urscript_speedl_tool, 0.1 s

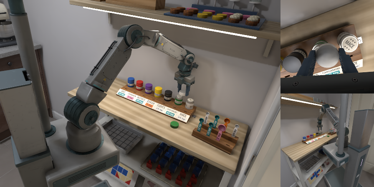R 290 584 1042, 11 99 8, 67 -1 -74, 45. Base. Camera 1544, 3 50 86, 100 -6 0

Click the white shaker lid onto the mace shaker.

speedl(in_tool([0.025, 0.128, 0.011, 0.00, 0.00, 0.00]), a=5)
rq_move(174)
set_base([0.000, 0.000, 0.00])
